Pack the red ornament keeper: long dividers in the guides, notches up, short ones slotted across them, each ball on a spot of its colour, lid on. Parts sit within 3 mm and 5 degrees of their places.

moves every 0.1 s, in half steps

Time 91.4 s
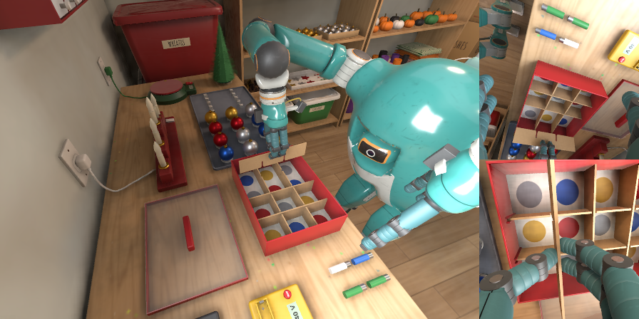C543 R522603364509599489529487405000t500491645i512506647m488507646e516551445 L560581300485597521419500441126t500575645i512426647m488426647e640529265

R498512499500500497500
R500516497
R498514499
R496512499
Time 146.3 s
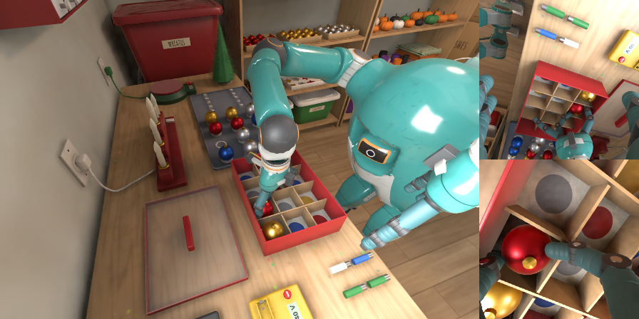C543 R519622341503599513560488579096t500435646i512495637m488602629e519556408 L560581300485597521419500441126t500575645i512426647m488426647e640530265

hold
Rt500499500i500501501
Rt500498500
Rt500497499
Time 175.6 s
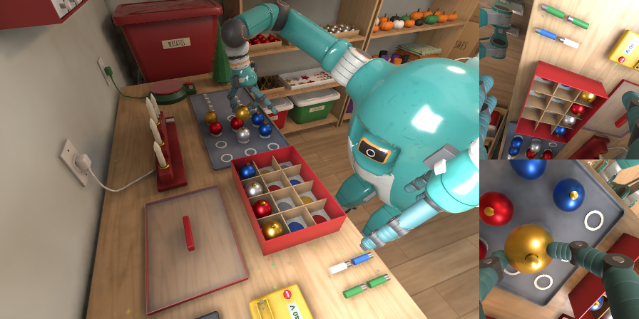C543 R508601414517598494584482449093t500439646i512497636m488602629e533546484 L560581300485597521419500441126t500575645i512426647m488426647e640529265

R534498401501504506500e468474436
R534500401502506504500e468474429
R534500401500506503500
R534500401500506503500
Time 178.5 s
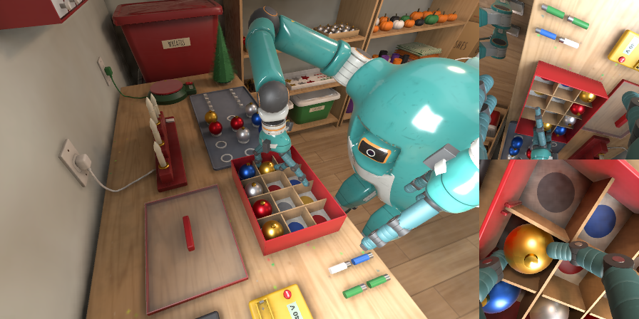C543 R525622366510599496578490438094t500438646i512496636m488602629e518544440 L560581300485597521419500441126t500575645i512426647m488426647e640529265

hold
Ri500502501
Rt500501501
hold
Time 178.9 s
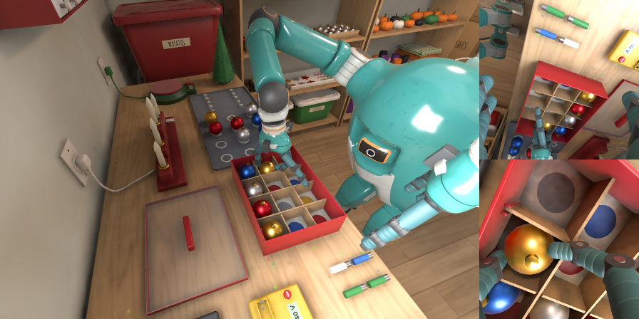C543 R525623366510599496578490438094t500438646i512498636m488601630e518544440 L560581300485597521419500441126t500575645i512426647m488426647e640529265

Ri500501501
Rt500499500
Rt500498500
Ri500499500
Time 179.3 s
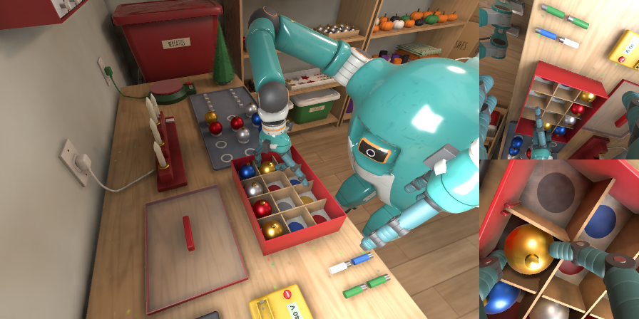C543 R525623366510599496578490438096t500436646i512498637m488601630e518544440 L560581300485597521419500441126t500575645i512426647m488426647e640529265

Rt500498500
Rt500498499
hold
Rt500497499i500500501
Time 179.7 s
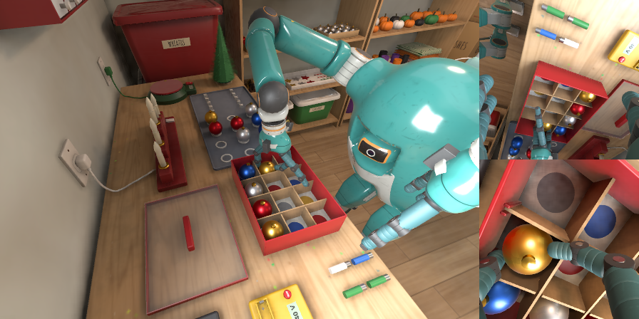C543 R525623366510599496578489438097t500435646i512497637m488601630e518544440 L560581300485597521419500441126t500575645i512426647m488426647e640529265

Rt500498500
Ri500501501
R499498502i500502501
R499496502t500497499
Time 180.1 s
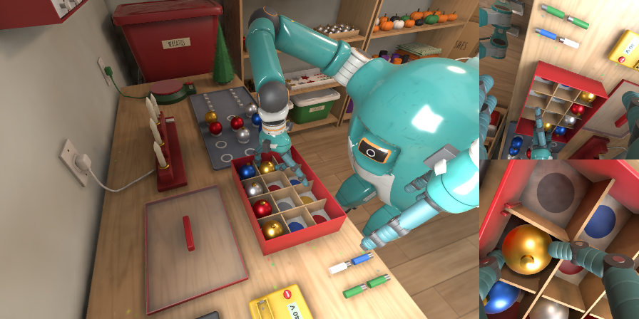C543 R525622366510599496578489438098t500435646i512498638m488601630e518544440 L560581300485597521419500441126t500575645i512426647m488426647e640529265

R500494500
R500492500
R500488500
R499484502
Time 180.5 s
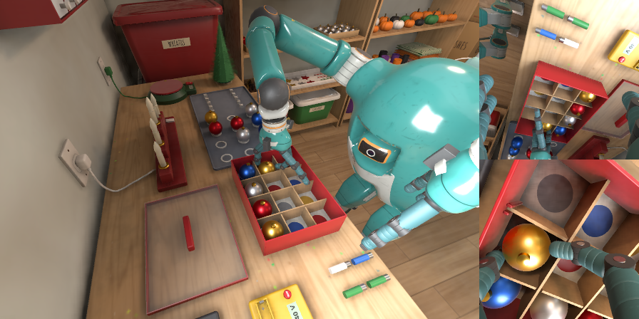C543 R525621366510599496578489439099t500434646i512499638m488601630e518543441 L560581300485597521419500441126t500575645i512426647m488426647e640529265

R499468502
R498452503
R493442512e514476518
R489446532501498498500t500498499e515478534
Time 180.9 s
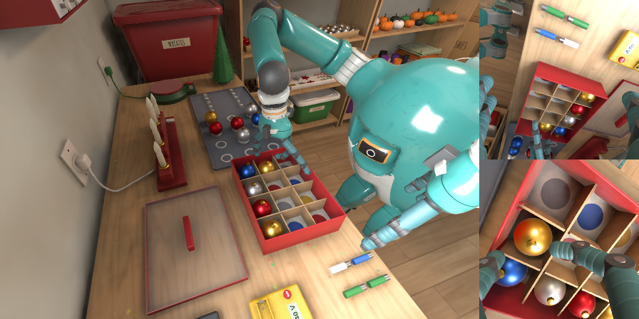C543 R524612367510599496578489439098t500434646i512499638m488601630e520540443 L560581300485597521419500441126t500575645i512426647m488426647e640529265

R478464563500494497500e513492562
R469488589498492496500i500499500e513510587
R465502601498492493500t500501501e515522596
R465502601498492493500e520524590
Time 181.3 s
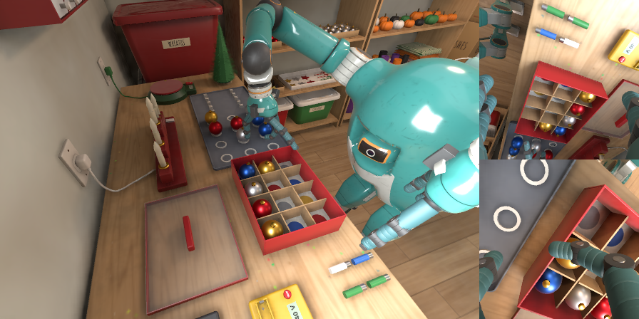C543 R517607386514599494581485443100t500433645i512498638m488601630e523541460 L560581300485597521419500441126t500575645i512426647m488426647e640529265

R465500601499490494500e525522584
R465500601499490494500t500499500e530520580
R465502601498492496500e532522574
R465502601498492496500t500498499e532522564
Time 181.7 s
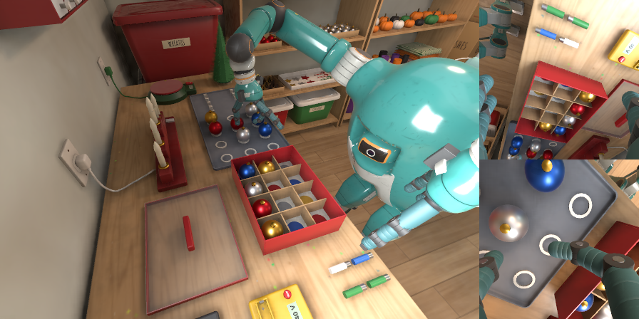C543 R509607408518598493584481450100t500432646i512498638m488601630e529546478 L560581300485597521419500441126t500575645i512426647m488426647e640529265

R463500602499492494500e534520558
R466502599499492494500t500499500e533518550
R470508587498492496500e527516540
R475518571498492496500
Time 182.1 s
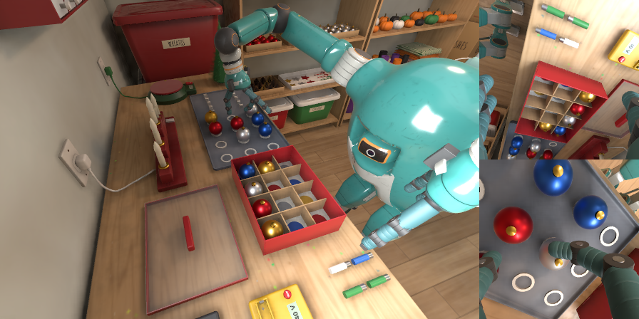C543 R503608425522597493586477454101t500431645i512498638m488601630e536550489 L560581300485597521419500441126t500575645i512426647m488426647e640529265

R484526545
R493528520
R498516503
hold
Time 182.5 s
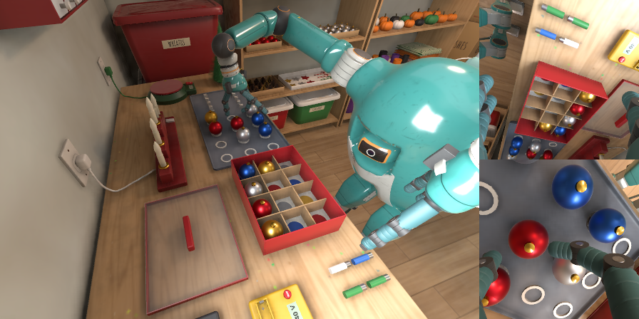C543 R501613432523597493587476456101t500431646i512498638m488601630e538552491 L560581300485597521419500441126t500575645i512426647m488426647e640529265

hold
hold
R500516500t500501500i500500501m500501499
R498532499
R500536500i500501501
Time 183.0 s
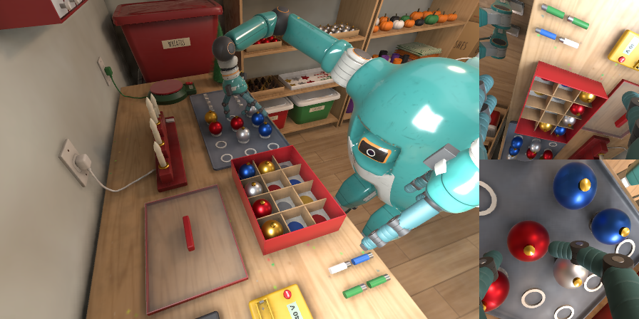C543 R501616431523597493587476456101t500432646i512498639m488602629e537553491 L560581300485597521419500441126t500575645i512426647m488426647e640529265

R500530500i500501502
R502522501i500501501
R503516500
R501508498
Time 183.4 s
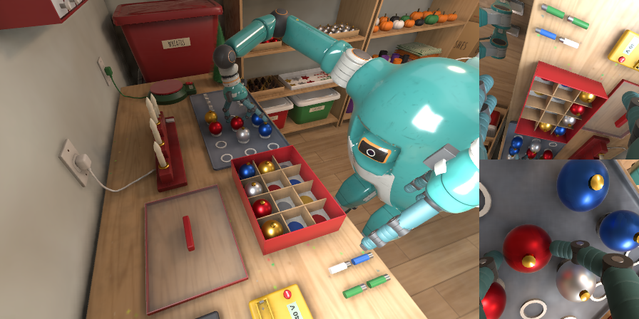C543 R501621431523597493587476456101t500432646i512499640m488602629e537554491 L560581300485597521419500441126t500575645i512426647m488426647e640529265

hold
R500500500
hold
Rt500504500i500495497
hold
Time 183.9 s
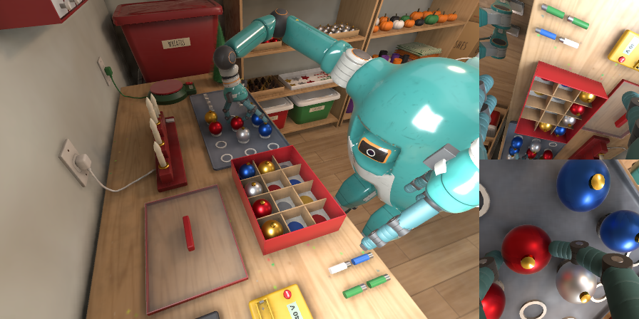C543 R501621431523597493587476456098t500434646i512497639m488602629e537554491 L560581300485597521419500441126t500575645i512426647m488426647e640529265

Rt500504500i500496497
Rt500505500i500498498
Ri500498498
Rt500505500i500497497
Rt500506500i500495496
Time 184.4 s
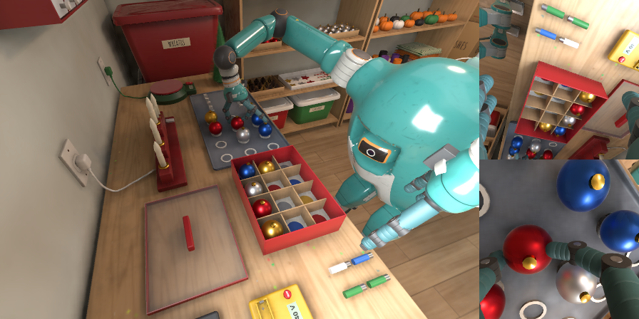C543 R501621431523597493587476456094t500437645i512496637m488602629e537554491 L560581300485597521419500441126t500575645i512426647m488426647e640529265

Rt500507500i500494496
Rt500508501
Rt500509502
hold
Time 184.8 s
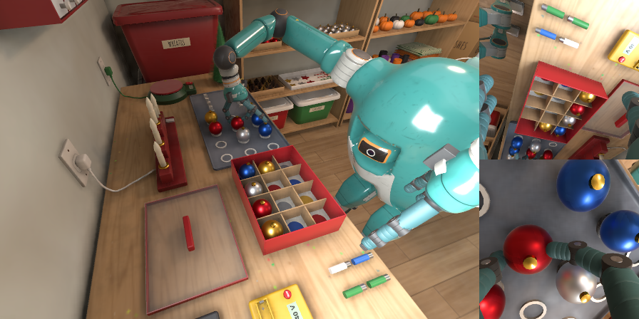C543 R501621431523597493587476456093t500439645i512496637m488602629e537554492 L560581300485597521419500441126t500575645i512426647m488426647e640529265

hold
R500490500
R500480500
R500464500
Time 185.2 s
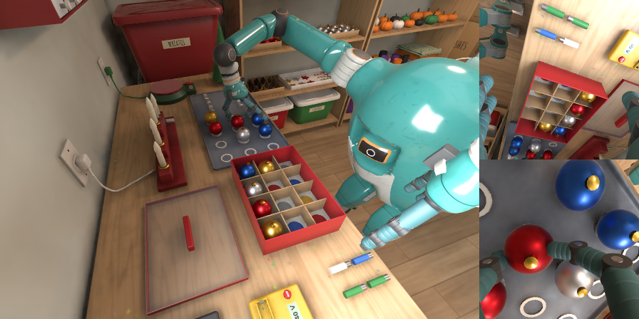C543 R501619431523597493587476456093t500439645i512497638m488602629e537554492 L560581300485597521419500441126t500575645i512426647m488426647e640529265

R501448498
R504428488e502478491
R509418472e498472483
R521438438502502501500e486474472
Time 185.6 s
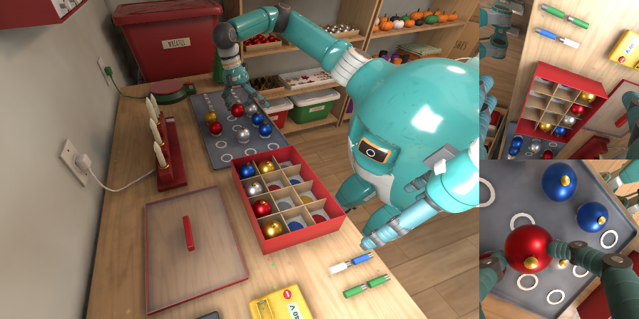C543 R502603427522597493587477456093t500439645i512497638m488602629e537550490 L560581300485597521419500441126t500575645i512426647m488426647e640529265

R531470411502506504500e474478458
R535492396504508505500e467478448
R537498393502508504500e466478442
R538498396499506504500e468476436
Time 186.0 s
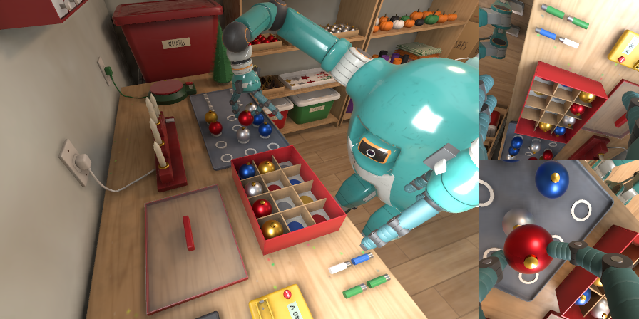C543 R509601408519598494585480451093t500439645i512497638m488602629e531545479 L560581300485597521419500441126t500575645i512426647m488426647e640529265

R539500394501506506500e468478429
R537500393501506506500e468480419
R537500393502506504500e473478412
R537500393500506503500e479474407
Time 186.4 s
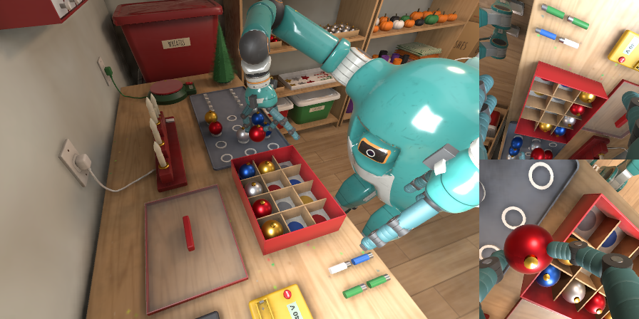C543 R519601383515599495583485447093t500439645i512497638m488602629e524540462 L560581300485597521419500441126t500575645i512426647m488426647e640529265

R537500393499506504500
R536498395501506506500
R537500398501506506500e497484400
R536500402501506506500e505484404
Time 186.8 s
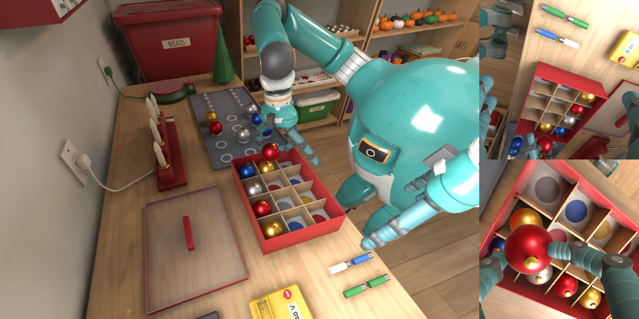C543 R527602360511599496581489443093t500439645i512497638m488602629e522536440 L560581300485597521419500441126t500575645i512426647m488426647e640529265

R531502416499506504500e508490416
R519510444
R509520472
R503516492500500500500
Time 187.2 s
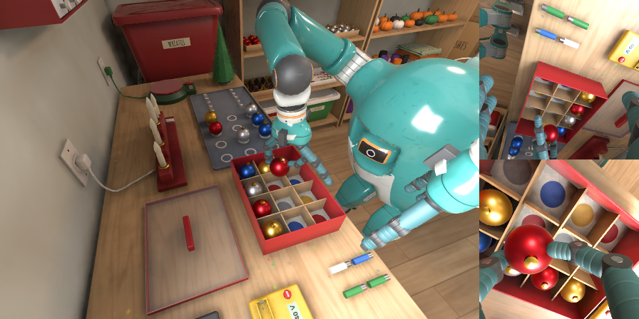C543 R530604350509599496580490441093t500439645i512497638m488602629e523535427 L560581300485597521419500441126t500575645i512426647m488426647e640529265

hold
R500500500
hold
R499502502
R497516500500502500500
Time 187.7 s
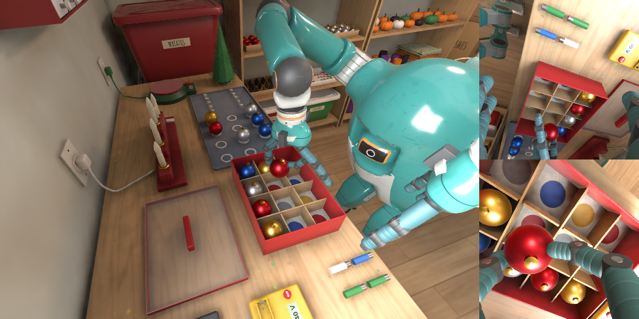C543 R530605350509599496580490441093t500439645i512497638m488602629e523536427 L560581300485597521419500441126t500575645i512426647m488426647e640529265

R494532501501504498500
R494544501501504498500
R497550500501504498500e492516494
R500550500
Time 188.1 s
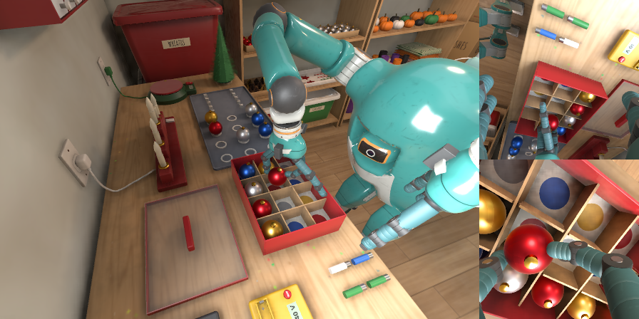C543 R529613350510599496578490439093t500439645i512497638m488602629e521539426 L560581300485597521419500441126t500575645i512426647m488426647e640529265

R500544500
R499534502
R500524500
R500516500
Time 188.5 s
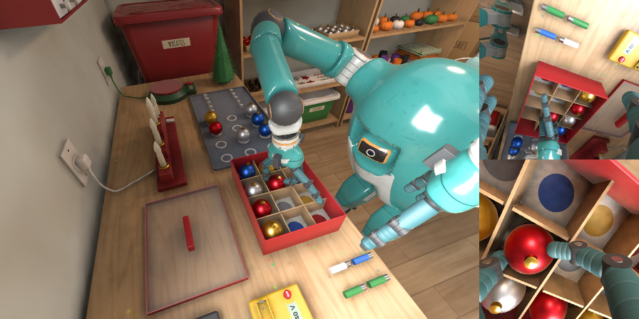C543 R529621350510599496578489439093t500439645i512497638m488602629e519543425 L560581300485597521419500441126t500575645i512426647m488426647e640529265

R500514500
hold
R500504500
hold
hold
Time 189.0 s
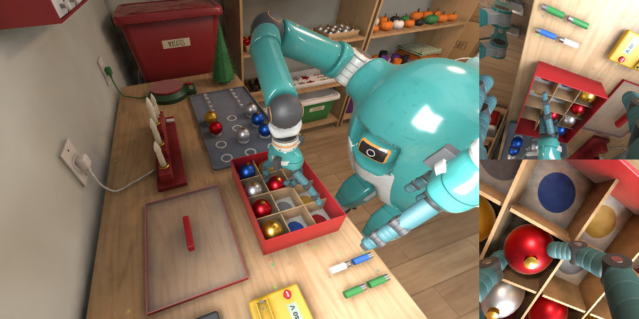C543 R529623350510599496578490439093t500439645i512497637m488602629e519544425 L560581300485597521419500441126t500575645i512426647m488426647e640529265

Rt500500501i500499499m500499501
hold
Rt500501500
hold
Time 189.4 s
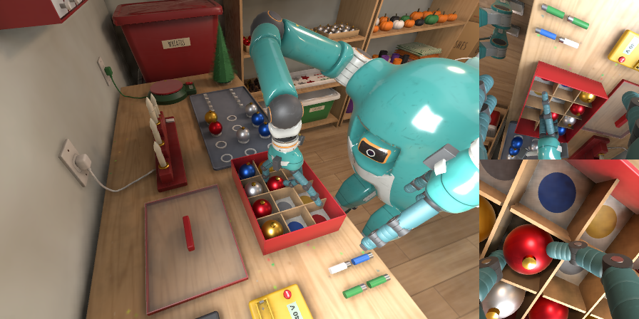C543 R529623350510599496578490439094t500437646i512496637m488601630e519544425 L560581300485597521419500441126t500575645i512426647m488426647e640529265

hold
Rt500501501i500502501
hold
hold
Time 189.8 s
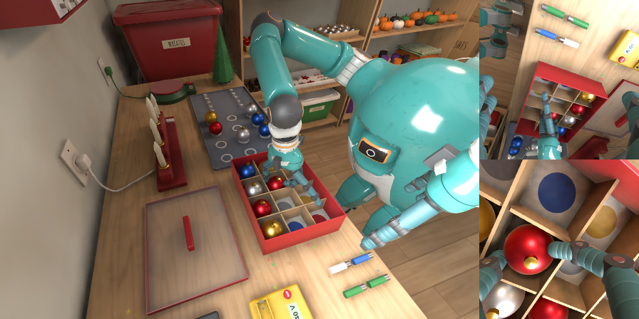C543 R529623350510599496578490439095t500438646i512498638m488601630e519544425 L560581300485597521419500441126t500575645i512426647m488426647e640529265

Ri500501501
hold
Rt500499500
Ri500499500
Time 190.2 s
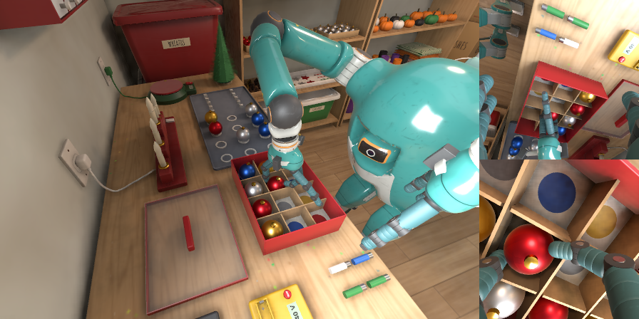C543 R529623350510599496578490439095t500437646i512498638m488601630e519544425 L560581300485597521419500441126t500575645i512426647m488426647e640529265

hold
Rt500498500
hold
Ri500501501
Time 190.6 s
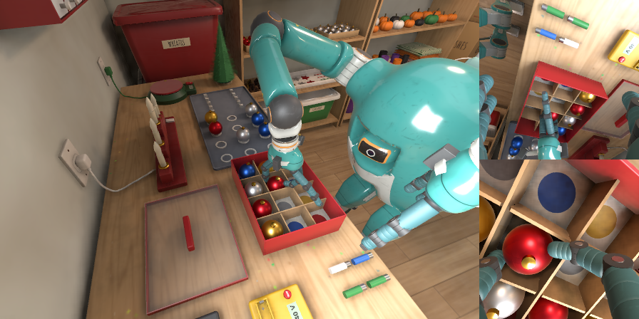C543 R529623350510599496578490439096t500436646i512497638m488601630e519544425 L560581300485597521419500441126t500575645i512426647m488426647e640529265

Rt500497499
hold
Ri500502501
hold
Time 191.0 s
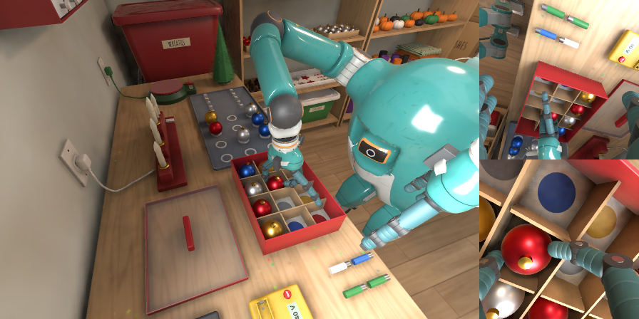C543 R529623350510599496578489439098t500434646i512498638m488601630e519544425 L560581300485597521419500441126t500575645i512426647m488426647e640529265

R500498500t500499500
R500494500
R500492500t500500501
R500492500t500499500
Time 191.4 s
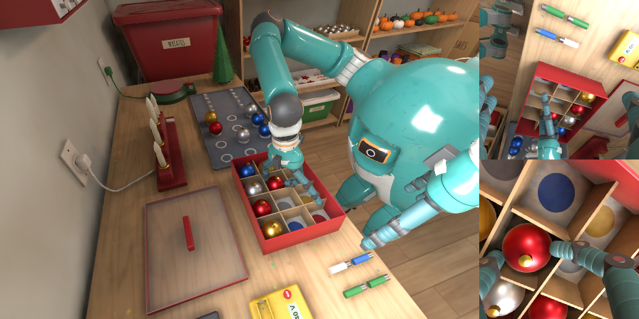C543 R529622350510599496578489439099t500434646i512499639m488601630e519544425 L560581300485597521419500441126t500575645i512426647m488426647e640529265

R500490500
R500484500t500497499
R500470500e508482503
R500452500e511476506
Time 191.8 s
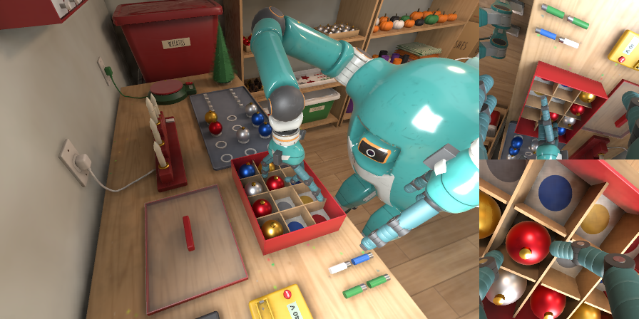C543 R529617350510599496578490439101t500432646i512499639m488601630e520542425 L560581300485597521419500441126t500575645i512426647m488426647e640529265

R495434504e513472512
R484428511500500497500i500499500e512474521
R455444526496500492500
R426474545490500487500
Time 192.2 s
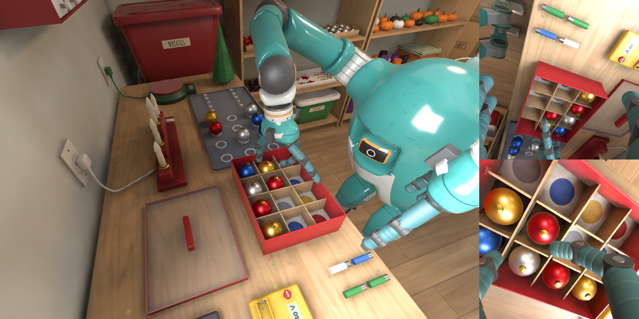C543 R523604354514599494578485439101t500431645i512499639m488601630e521537430 L561581300485597521419500441126t500575645i512426647m488426647e640529265

R414496555489502484500
R421502549491502486500
R445506534494500491500e492518527
R468512519
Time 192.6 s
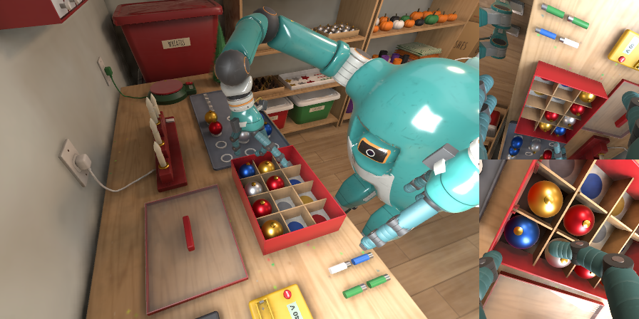C543 R509604363523597487576474440101t500431645i512498639m488601630e518544441 L560581300485597521419500441126t500575645i512426647m488426647e640529265

R487508508498500499500
R495504504
R499500502
hold
Rt500503500i500501501m500502498
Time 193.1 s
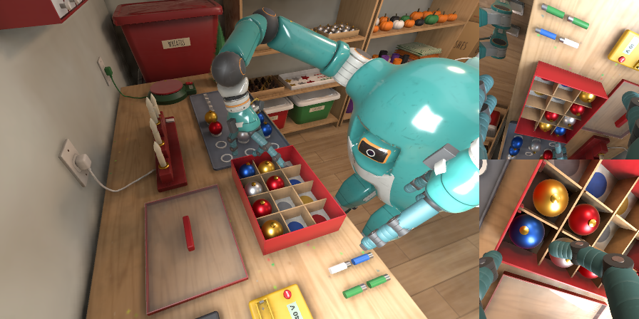C543 R508605363523596487575474440101t500431645i512498639m488601630e518545442 L560581300485597521419500441126t500575645i512426647m488426647e640529265

R501498498503502502500
R501496496505504506500t500502500
R502496494508510513500i500500501
R503498492513516520500m500501500
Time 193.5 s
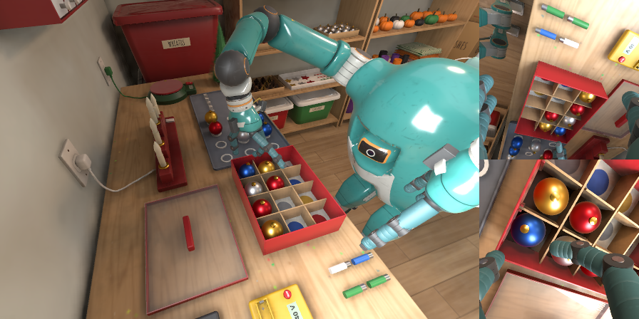C543 R508605363518598489574479436100t500434646i512499640m488603628e518543441 L560581300485597521419500441126t500575645i512426647m488426647e640529265

R505502494511516518500
R504508495508510513500
R500508497505506506500
hold
